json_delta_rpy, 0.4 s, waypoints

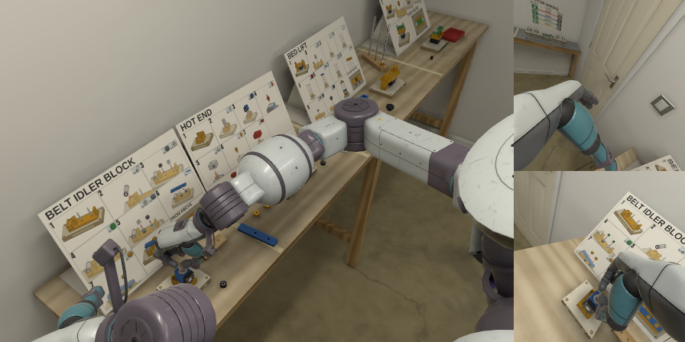R 757 -34 83, -1 1 -100, 99 15 0, 0, tips 19 44 132, 27 72 135, 9 54 80. L 697 344 425, 66 -44 -61, -42 -89 19, 119, tips 21 14 152, 30 -130 154, 6 -130 154. Base. Camera 294 543 1017, 31 -69 -65, -91 -41 0

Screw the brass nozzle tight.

{"right": {"position": {"x": -0.2, "y": -2.6, "z": -2.3}, "rotation": {"roll": -0.7, "pitch": -0.5, "yaw": -25.2}, "thumb": {"thumb_x": 7.4, "thumb_y": 15.8, "thumb_z": -6.8}, "index": {"index_x": 3.6, "index_y": -15.9, "index_z": -7.9}, "middle": {"middle_x": 0.0, "middle_y": 1.3, "middle_z": -1.3}}, "left": {"position": {"x": 0.7, "y": -0.5, "z": -0.4}}, "base": {"forward": 0.0, "left": -0.2, "turn_left": 0.0}}
